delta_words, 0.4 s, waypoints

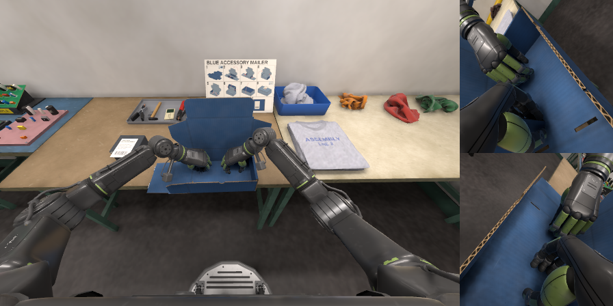R 20 566 406, 3 100 7, -100 3 2, 34, tips 15 21 124, 22 69 124, 4 72 125, -12 73 122, -28 74 109. L -127 566 413, -3 97 26, -99 0 -11, 13, tips 14 -32 123, 20 -59 123, 4 -61 125, -13 -60 121, -28 -62 109. Base. Head 0 48. Camera 584, 0 74 67, 100 0 0

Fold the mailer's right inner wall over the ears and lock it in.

R right 3 down 9 away 1 cw 1 tipright 1 open 3t500500500i499504502m500501500r500500500l500500500 L left 1 tipaway 0 open 5t501502500i500495501m500498500r500500500l500498500 B500500500
